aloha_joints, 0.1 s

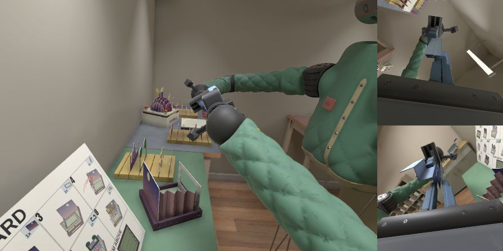R joints 69 60 -78 128 -15 24 -52, 591 -42 340, -1 100 0, 81 1 -58, 14. L joints 51 56 -53 130 -45 29 -117, 588 40 372, 1 -100 0, 49 1 87, 0. Torso joints 713. Camera 694 681 519, -6 -94 -33, -100 3 8
[0.886, 0.970, -0.923, 2.264, -0.790, 0.498, -2.037, 0.00, 1.197, 1.051, -1.358, 2.235, -0.260, 0.420, -0.907, 0.12, 0.713]

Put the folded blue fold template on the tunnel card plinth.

[0.893, 0.972, -0.930, 2.264, -0.793, 0.505, -2.030, 0.00, 1.212, 1.053, -1.386, 2.234, -0.220, 0.417, -0.818, 0.26, 0.713]
